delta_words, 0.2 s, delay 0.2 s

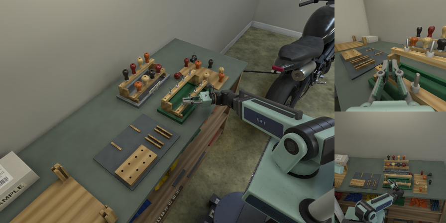R 92 773 784, -99 1 -12, -12 0 99, 7. Base. Camera 1732, -1 74 68, 100 1 0

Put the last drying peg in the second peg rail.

R down 5 open 17 B500500500
